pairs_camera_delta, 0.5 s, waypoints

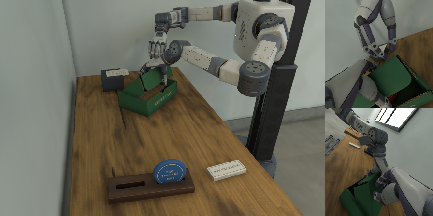R -8 -230 1229, -5 97 24, -18 23 -96, 14, tips 15 32 124, 21 62 126, 4 61 125, -12 62 122, -27 64 109. L -38 -136 1200, -16 79 59, 83 43 -36, 96, tips 15 13 123, 21 -105 124, 4 -106 125, -12 -107 122, -28 -103 103. Base. Camera 607, 0 -86 -51

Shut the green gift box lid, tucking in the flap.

R: position x=+9 y=+20 z=+3 rotation rx=+1.1 ry=+0.6 rz=+0.4 grip=+1 thumb thumb_x=+0 thumb_y=+1 thumb_z=+0 index index_x=+0 index_y=+0 index_z=+0 middle middle_x=+0 middle_y=+0 middle_z=+0 | L: position x=-3 y=+14 z=+8 rotation rx=+5.1 ry=-3.8 rz=+6.9 grip=-11 thumb thumb_x=+0 thumb_y=-5 thumb_z=+1 index index_x=+1 index_y=+2 index_z=+0 middle middle_x=+0 middle_y=+3 middle_z=+0 ring ring_x=+0 ring_y=+0 ring_z=+0 little little_x=+0 little_y=-1 little_z=-1 | base forward=+0 left=+0 turn_left=+0.0
